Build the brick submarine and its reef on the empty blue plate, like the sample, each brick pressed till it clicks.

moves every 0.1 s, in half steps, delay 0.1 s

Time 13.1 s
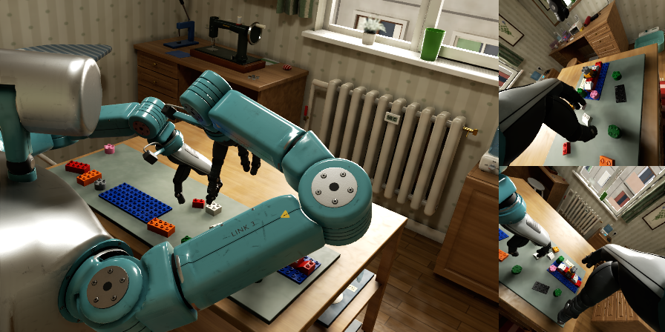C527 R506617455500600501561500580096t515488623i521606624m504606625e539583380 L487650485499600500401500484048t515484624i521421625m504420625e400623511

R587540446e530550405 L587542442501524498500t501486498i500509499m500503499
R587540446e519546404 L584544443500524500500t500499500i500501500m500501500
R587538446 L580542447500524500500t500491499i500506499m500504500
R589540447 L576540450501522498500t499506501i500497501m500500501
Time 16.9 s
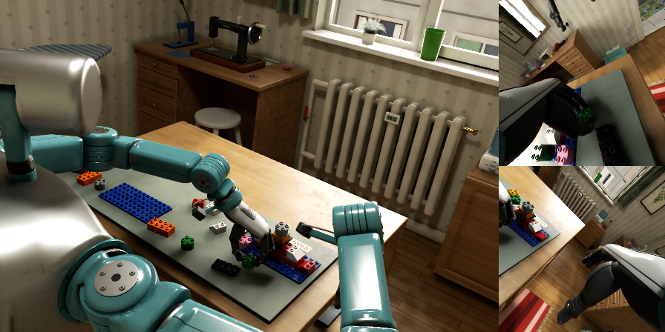C527 R562645421500600500561500579096t515488623i521606624m504606625e536611330 L512671471500600500401500516025t515473624i521433626m504434625e420625500

L419484573500496500500e415490555
L419488573500496500500e413490549
L419492573499496502500e413492540
L419496573499496502500
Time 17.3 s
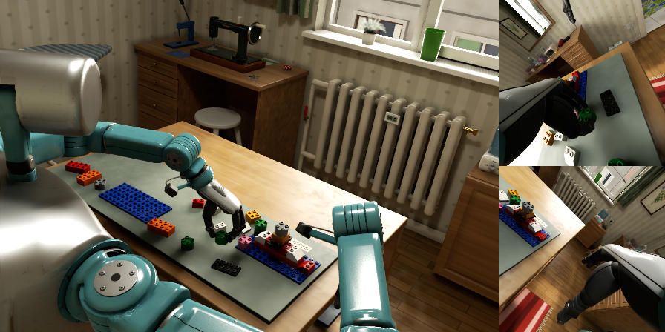C527 R562645420500600500561500579096t515488623i521606624m504606625e536611330 L497668484501600500401501514025t515473624i521433626m504434625e406624508

L420496575
L418498574502496501500
L421498574
L419500573499496502500
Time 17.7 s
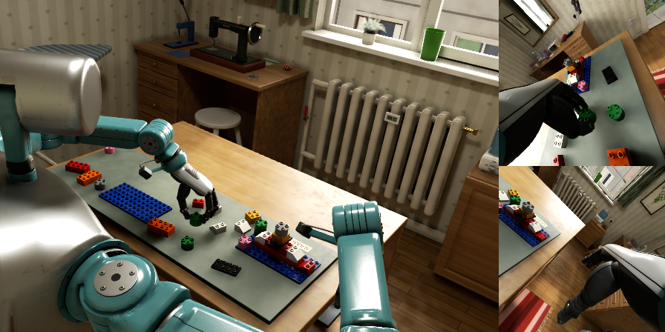C527 R562645421500600500561500579096t515488623i521606624m504606625e536611330 L478667502500600501401500511025t515473624i521433626m504434625e383624515

L419500573499496502500e419492505
L418502574499494502500e421492499
L420502575e426494495
L420504575500496500500e430498491
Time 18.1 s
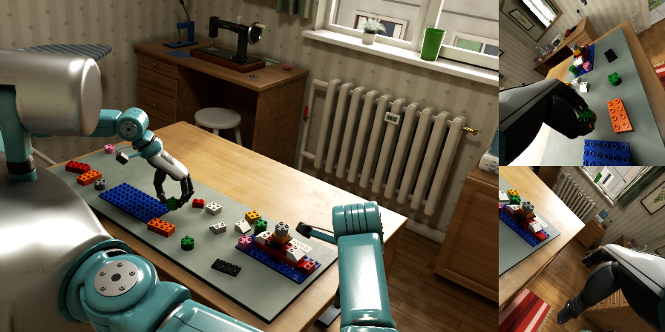C527 R562645421500600500561500579096t515488623i521606624m504606625e536611330 L463667515500600500400500508025t515473624i521433626m504434625e370623515

L421506574500496500500e436498489
L421506574500496500500e441498487
L421508574501496503500e448498486
L425506569501496503500e457500487
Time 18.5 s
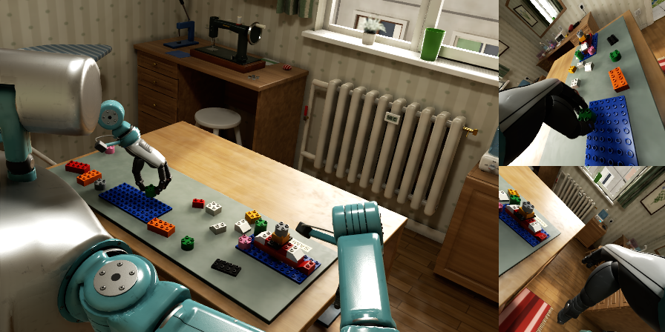C527 R562645421500600500561500579096t515488623i521606624m504606625e536611330 L445669533500600500400500505025t515473624i521433626m504434625e353622512

L432508561500496500500e465498489
L440510554500496500500
L447510549
L456510540
